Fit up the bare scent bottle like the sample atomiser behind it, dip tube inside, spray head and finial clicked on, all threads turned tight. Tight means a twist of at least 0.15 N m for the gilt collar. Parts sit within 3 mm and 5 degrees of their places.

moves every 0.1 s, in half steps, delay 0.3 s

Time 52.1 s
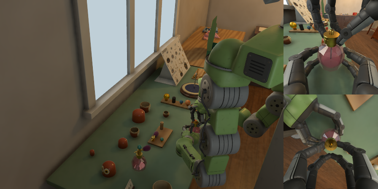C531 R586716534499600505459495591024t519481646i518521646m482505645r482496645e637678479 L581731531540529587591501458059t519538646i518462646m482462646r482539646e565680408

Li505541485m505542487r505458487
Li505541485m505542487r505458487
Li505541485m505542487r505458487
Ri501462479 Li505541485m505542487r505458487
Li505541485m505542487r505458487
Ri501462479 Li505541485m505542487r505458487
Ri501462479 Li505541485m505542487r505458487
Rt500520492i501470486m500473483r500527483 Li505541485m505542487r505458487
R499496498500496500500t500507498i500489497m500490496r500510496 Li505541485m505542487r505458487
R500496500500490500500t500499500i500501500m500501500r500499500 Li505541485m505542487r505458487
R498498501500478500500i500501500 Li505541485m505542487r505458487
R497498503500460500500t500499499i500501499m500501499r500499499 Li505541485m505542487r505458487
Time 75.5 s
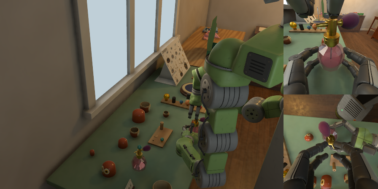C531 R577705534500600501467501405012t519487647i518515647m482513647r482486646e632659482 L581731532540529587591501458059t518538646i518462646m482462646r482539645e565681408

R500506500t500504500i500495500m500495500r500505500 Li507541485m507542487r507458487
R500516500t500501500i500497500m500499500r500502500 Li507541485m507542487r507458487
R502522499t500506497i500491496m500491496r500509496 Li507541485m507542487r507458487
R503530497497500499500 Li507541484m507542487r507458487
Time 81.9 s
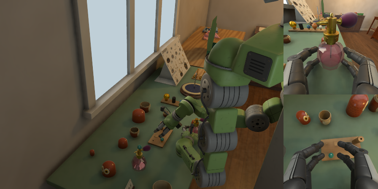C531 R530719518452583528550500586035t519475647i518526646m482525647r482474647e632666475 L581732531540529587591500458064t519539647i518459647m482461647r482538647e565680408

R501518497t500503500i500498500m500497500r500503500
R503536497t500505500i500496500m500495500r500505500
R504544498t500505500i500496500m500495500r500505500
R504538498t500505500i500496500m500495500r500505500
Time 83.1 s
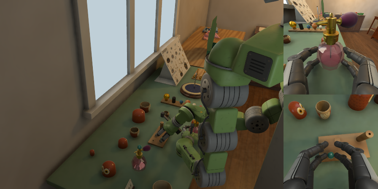C531 R530729518452583528550500586013t519488647i518516646m482517647r482483647e632668475 L581732531540529587591501458062t519538646i518460647m482462646r482537646e565680408

Rt500504500i500496500
Ri500495500
Ri500495500
R499496498i500495500
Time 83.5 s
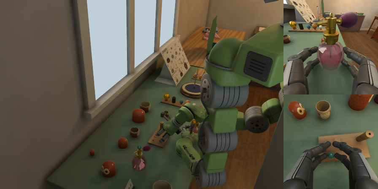C531 R530729518452583528550500586002t519494647i518512646m482517646r482482646e632668475 L581732531540529587591501458062t519538646i518460647m482462646r482537646e565680408

R501478497t500501499i500499499
R504456500t500505498i500495498m500495499r500505499
R522436506500502500500
R544424511500506500500t500501500i500497500m500499501r500501501
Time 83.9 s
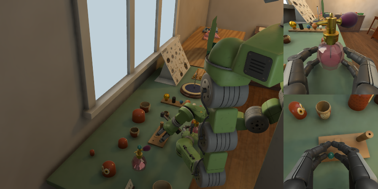C531 R530728517452583528550500586000t519495647i518508647m482517646r482483646e632668475 L581732531540529587591501458062t519538646i518460647m482462646r482537646e565680408

R566430517500510500500i500495500m500497501r500503501
R581444521499512498500m500497501r500503501
R589450525499512498500m500495500r500505500
R590452526500512500500m500494500r500506500
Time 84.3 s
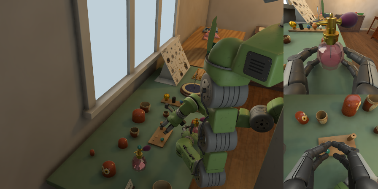C531 R536714519453583529553500585000t519495647i518509647m482514646r482486646e637665474 L581732531540529587591501458062t519538646i518460647m482462646r482537646e565680408

R589452525502512499500m500494500r500506500
R589452525501512497500m500495500r500506500
R589452525499514498500t500505498i500492497m500496498r500504498e536494467
R587454524500514500500t500504498i500493497m500497498r500503498e527506467
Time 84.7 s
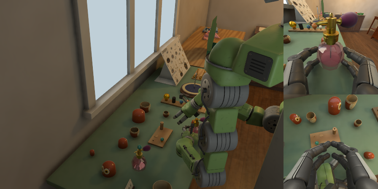C531 R556703525455583533560501580000t519494648i518507648m482509647r482491647e649663468 L581732531540529587591501458062t519538646i518460647m482462646r482537646e565680408

R574464520502512499500i500494497r500502498e517516473 Le500506496
R559478516501510497500t500505498i500493497m500496498r500503498e508516479 Le499498498
R540500511i500492497r500504498e506510484
R525520507m500496498e505514487 Le500498500
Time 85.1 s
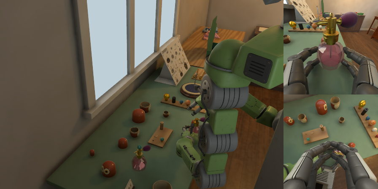C531 R575693530458583537567501574000t519494647i518507648m482507647r482493647e657661461 L581732531540529587591501458062t519538646i518460647m482462646r482537646e565682408

R512530503i500493496m500496498r500505498e503516492
R503528501t500504497e505512496
R501518497i500493497e503508497 Le501502497
Ri500493497r500504498
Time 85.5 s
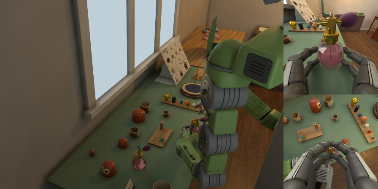C531 R582693532460583538569500572000t519494647i518506648m482506646r482493646e659664457 L581732531540529587591501458062t519538646i518460647m482462646r482537646e565681408

Rt500504498
Ri500494497 Lt499471492i501542487m501542486r501459486
Li501542487m501542486r501459486
R500500500t500504498 Li501542487m501542486r501459486
Ri500495498 Li501542486m501542485r501459485
Rt500503499 Li501542486m501542485r501459485
R497498497 Li501542487m501542486r501459486
R486488493t500497499i500502499m500502499r500498499 Li501542487m501542486r501459486
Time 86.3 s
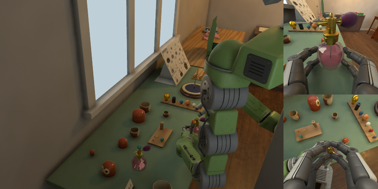C531 R583697533460583538569500572000t519494646i518506647m482506646r482493646e660666456 L581732531540529587591501458062t519538646i518460647m482462646r482537646e565682407

R469482489500496500500t500486500i500513501m500512501r500488501 Li501542487m501542486r501459486
R440500482500492500500t500480500i500520500m500518501r500482501 Li502542487m501542486r501459486
R415522474500488500500t500483500i500518500m500516501r500484501 Li502542487m501542486r501459486
R402532470500486500500t500492500m500510500 Li502542487m502542486r502459486
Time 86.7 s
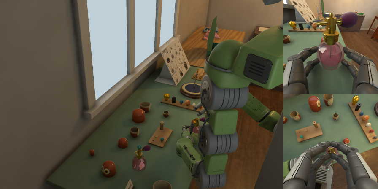C531 R580695532460583538569500572000t519492646i518507646m482507646r482492646e659666457 L581732531540529587591501458062t519538646i518460647m482462646r482537646e565682408

R400534469498486501500i500504500 Li502542487m502542486r502459486
R397532468498486501500 Li502542487m502542486r502459486
R399532468501486502500t500501500 Li502542487m502542486r502459486
R401532469501486502500i500499500 Li502542487m502542486r502459486
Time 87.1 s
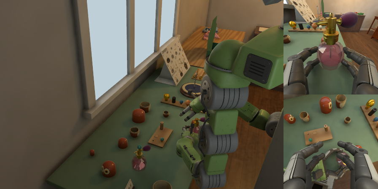C531 R562700527458584534562500578037t519473646i518526647m482525647r482475647e653669465 L581732531540529587591501458062t519538646i518460647m482462646r482537646e565682407

R408534470499486503500 Li502542487m502542486r502459486
R427538477499488503500t500501500 Li502542487m502542486r502459486
R450544485501492502500 Li502542487m502542486r502459486
R474546490 Li502542487m502542486r502459486
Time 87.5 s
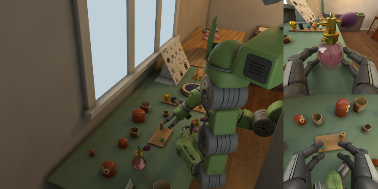C531 R540707520454584530554500584037t519474647i518526647m482526647r482474647e640671473 L581732531540529587591501458062t519538646i518460647m482462646r482537646e565682407

R491542495 Li502542487m502542486r502459486
R501526497 Li502542487m502542486r502459486
Li502542487m502542486r502459486
Li502542487m502542486r502459486
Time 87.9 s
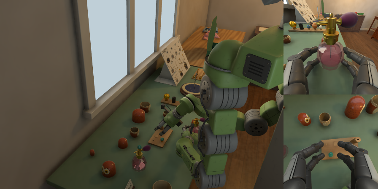C531 R530717517453584528551499586036t519475647i518526647m482526647r482474647e632672475 L581732531540529587591501458062t519538646i518460647m482462646r482537646e565682407

Li502542486m502542485r502459485
Li502542486m502542485r502459485
Li502542487m502542486r502459486
Li502542487m502542486r502459486
Li502542487m502542486r502459486
R502502499 Li502542487m502542486r502459486
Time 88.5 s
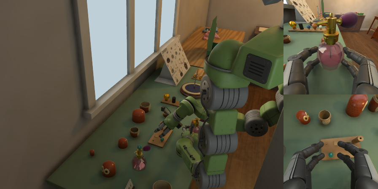C531 R530719517452583528550500586036t519475647i518526647m482526647r482474647e633672475 L581732531540529587591501458062t519538646i518460647m482462646r482537646e565682407

R502520499 Li502542487m502542486r502459486
R499538498 Li502542487m502542486r502459486
R499544498 Li502542486m502542485r502459485
R501538497 Li502542486m502542485r502459485
R501524497 Li502542487m502542486r502459486
R501506497 Li502542487m502542486r502459486
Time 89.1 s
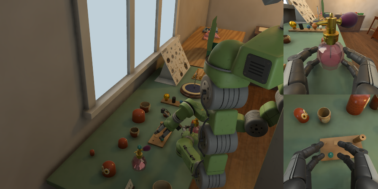C531 R530724518452583528550500586036t519475647i518526647m482526647r482474647e633673475 L581732531540529587591501458062t519538646i518460647m482462646r482537646e565682408

Li502542487m502542486r502459486
Li502542487m502542486r502459486
Li502542486m502542485r502459485
Li502542486m502542485r502459485
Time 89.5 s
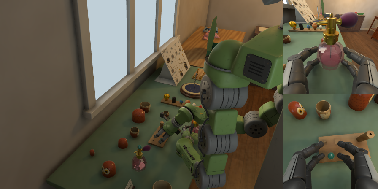C531 R530729517452583528550500586036t519475647i518526647m482526647r482474647e633674475 L581732531540529587591501458062t519538646i518460647m482462646r482537646e565682407

Rt500503500i500497500m500497500r500503500 Li502542487m502542486r502459486
Rt500505500i500495500m500495500r500505500 Li502542487m502542486r502459486
Rt500505500i500495500m500495500r500505500 Li502542487m502542486r502459486
Rt500505500i500495500m500495500r500505500 Li502542486m502542485r502459485
Rt500505500i500495500m500495500r500505500 Li502542486m502542485r502459485
Rt500505500i500495500m500495500r500505500 Li502542487m502542486r502459486
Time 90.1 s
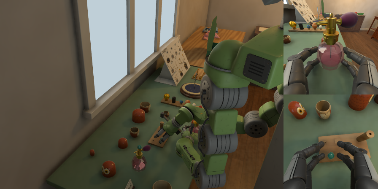C531 R530729517452583528550500586030t519477647i518524647m482523647r482477647e633674475 L581732531540529587591501458062t519538646i518460647m482462646r482537646e565682408

Rt500505500i500495500m500495500r500505500 Li502542487m502542486r502459486
Rt500505500i500495500m500495500r500505500 Li502542487m502542486r502459486
Rt500505500i500495500m500500499r500500499 Li502542486m502542485r502459485
Rt500505500i500495500m500500499r500500499 Li502542486m502542485r502459485
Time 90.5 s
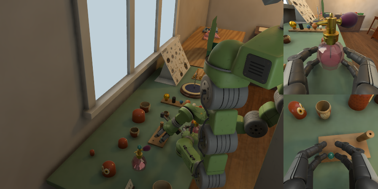C531 R530729517452583528550500586018t519484647i518518647m482518647r482482647e633674475 L581732531540529587591501458062t519538646i518460647m482462646r482537646e565682408

Rt500505500i500495500 Lt499471492i502542487m502542486r502459486
Rt500505500i500495500 Li502542487m502542486r502459486
Rt500504500i500495500 Li502542487m502542486r502459486
Rt500500499i500498499m500498499r500502499 Li502542486m502542485r502459485
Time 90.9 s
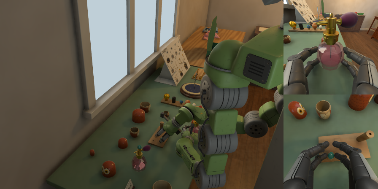C531 R530729517452583528550500586006t519490647i518512647m482518647r482483647e633674475 L581732531540529587591501458062t519538646i518460646m482462646r482537646e565682408

Rt500505497i500491496m500490497r500510497 Li502542486m502542485r502459485
Rt500513493i500481489m500480491r500521491 Li502542487m502542486r502459486
Rt500514492i500479488m500478490r500522490 Li502542487m502542486r502459486
Rt500507497i500490495m500488496r500512496 Li502542487m502542486r502459486
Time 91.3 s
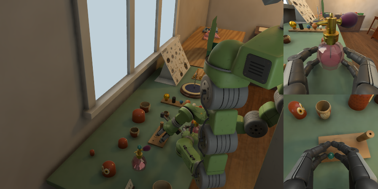C531 R530729517452583528550500586000t519494647i518508647m482517646r482483647e633674475 L581732531540529587591501458062t519538646i518460647m482462646r482537646e565682408

Rt500500499i500498499m500497499r500503499 Li502542486m502542485r502459485
Ri500499499 Li503542486m502542485r502459485
Rm500496499 Li503542487m502542486r502459486
Rt500501500 Li503542487m502542486r502459486
Li503542486m502542485r502459485
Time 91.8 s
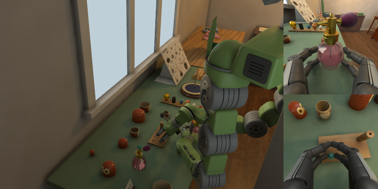C531 R530729517452583528550500586000t519495646i518507646m482516646r482484646e633674475 L581732531540529587591501458062t519538646i518460647m482462646r482537646e565682408

Li503542486m503542485r502459485
Rt500502499i500497499 Li503542486m503542485r503459485
Li503542487m503542486r503459486
Li503542487m503542486r503459486
Li503542486m503542485r503459485
Li503542486m503542485r503459485
Rt500502500 Li503542486m503542485r503459485
Li503542486m503542485r503459485
Li503542486m503542485r503459485
Ri500496499 Li503542486m503542485r503459485
Rt500502499 Li503542486m503542485r503459485
Li503542486m503542485r503459485
Li503542486m503542485r503459485
Li503542486m503542485r503459485
Li503542486m503542485r503459485
Li503542486m503542485r503459485
Li503542486m503542485r503459485
Li503542486m503542485r503459485
Li503542486m503542485r503459485
Li503542486m503542485r503459485
Li503542486m503542485r503459485
Li503542486m503542485r503459485
Li503542486m503542485r503459485
Li503542486m503542485r503459485
Li503542486m503542485r503459485
Li503542486m503542485r503459485
Li503542486m503542485r503459485
Li503542486m503542485r503459485
Li503542486m503542485r503459485
Li503542486m503542485r503459485
Li503542486m503542485r503459485
Li503542486m503542485r503459485
Li503542486m503542485r503459485
Li503542486m503542485r503459485
Li503542486m503542485r503459485
Li503542486m503542485r503459485
Li503542486m503542485r503459485
Li503542486m503542485r503459485
Li503542486m503542485r503459485
Li503542486m503542485r503459485
Li503542486m503542485r503459485
R502496499 Li503542486m503542485r503459485
R502488499 Li503542486m503542485r503459485
R502478499 Li503542486m503542485r503459485
R501474497 Li503542486m503542485r503459485
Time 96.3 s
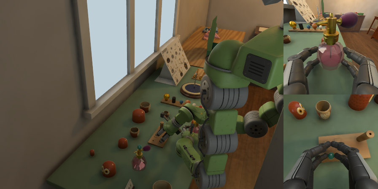C531 R530729517452583528550500586000t519494646i518507646m482517646r482484646e633674475 L581732531540529587591501458062t519538646i518460646m482462646r482537646e565682408

R499474498 Li503542486m503542485r503459485
R499484498 Li503542486m503542485r503459485
Li503542486m503542485r503459485
Li503542486m503542485r503459485
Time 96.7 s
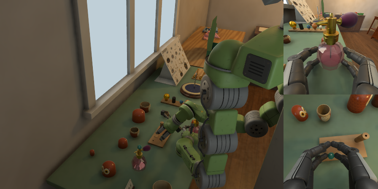C531 R530725517452583528550500586000t519494646i518507646m482517646r482484646e633673475 L581732531540529587591501458062t519538646i518460646m482462646r482537646e565682408

Li503542486m503542485r503459485
Li503542486m503542485r503459485
R502498499 Li503542486m503542485r503459485
R504496500 Li503542486m503542485r503459485
R519486503500502500500 Li503542486m503542485r503459485
R536472508500504500500 Li503542486m503542485r503459485
R561458515499508498500 Li503542486m503542485r503459485
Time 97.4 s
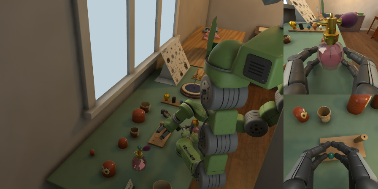C531 R530724518452583528550500586000t519494646i518507646m482517646r482484646e633673475 L581732531540529587591501458062t519538646i518460646m482462646r482537646e565682408

R579448520499510498500 Li503542486m503542485r503459485
R588442523500512500500 Li503542486m503542485r503459485
R589440525500514500500 Li503542486m503542485r503459485
R590440526499514498500 Li503542486m503542485r503459485
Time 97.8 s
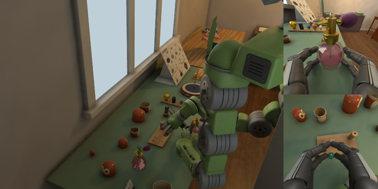C531 R538718520453584529553500585000t519494646i518507646m482517646r482484646e638673473 L581732531540529587591500458062t519538646i518460646m482462646r482537646e565682407

R587442525501512497500 Li503542486m503542485r503459485
R589442525502512499500 Li503542486m503542485r503459485
R587442524502514499500 Li503542486m503542485r503459485
R577450521501514497500 Li503542486m503542485r503459485
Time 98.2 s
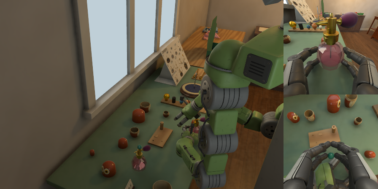C531 R557705525456584533561501579000t519494646i518507646m482517646r482484646e650670468 L581732531540529587591501458062t519538646i518460646m482462646r482537646e565682408

R564464518499512498500 Li503542486m503542485r503459485
R545490513500508500500 Li503542486m503542485r503459485
R529514507 Li503542486m503542485r503459485
R515528504 Li503542486m503542485r503459485
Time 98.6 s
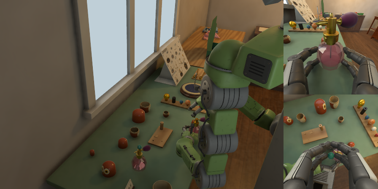C531 R575693530459583537568500574000t519494646i518507646m482517646r482484646e657667461 L581732531540529587591501458062t519538646i518460646m482462646r482537646e565682408

R505528502 Li503542486m503542485r503459485
R500518500 Li503542486m503542485r503459485
R499506498 Li503542486m503542485r503459485
Li503542486m503542485r503459485
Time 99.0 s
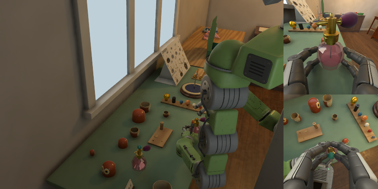C531 R582695532460583538570501571000t519494646i518507646m482517646r482484646e659666457 L581732531540529587591501458062t519538646i518460646m482462646r482537646e565682408

Li503542486m503542485r503459485
Li503542486m503542485r503459485
Li503542486m503542485r503459485
Li503542486m503542485r503459485
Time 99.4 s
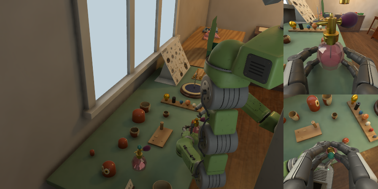C531 R583697532460583539570500571000t519494646i518507646m482517646r482484646e660666456 L581732531540529587591501458062t519538646i518460646m482462646r482537646e565682408

Li503542486m503542485r503459485
R497498499 Li503542486m503542485r503459485
R489502505503500497500 Li503542486m503542485r503459485
R481504511507500495500 Li503542486m503542485r503459485
R483508512507500495500 Li503542486m503542485r503459485
R490512507 Li503542486m503542485r503459485
R496512502 Li503542486m503542485r503459485
R499510498 Li504542486m503542485r503459485
